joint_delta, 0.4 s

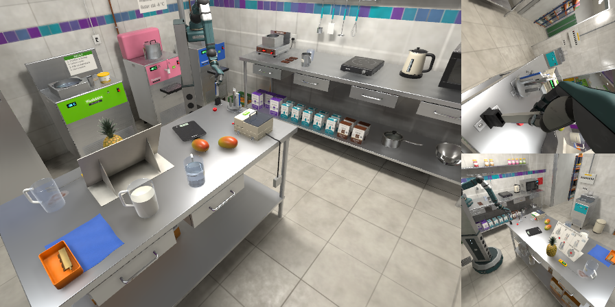R joints 82 61 104 -29 -39, 131 -574 1067, -34 -27 -90, 61 -79 0, 1, tips 15 40 124, 21 56 126, 4 56 125. Torso joints 980. Base. Camera -56 -2527 1823, 11 80 -59, 98 -17 -5

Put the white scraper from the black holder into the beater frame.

R498501499501501499t507543473i497470483m501485492 B506500494
